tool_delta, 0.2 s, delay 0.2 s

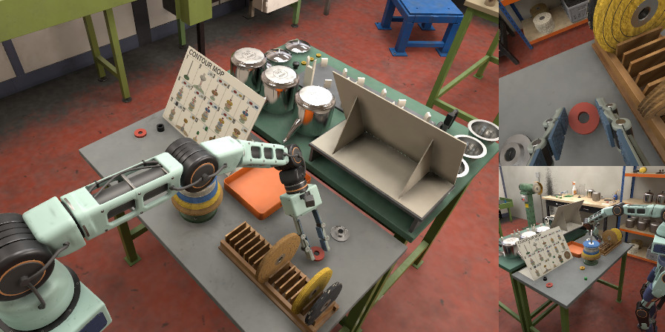R 231 1001 657, 35 77 -54, -83 0 -55, 44. Base. Camera 1046, 3 71 70, 100 -4 0

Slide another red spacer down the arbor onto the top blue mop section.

R494497424511499483492 B500500500
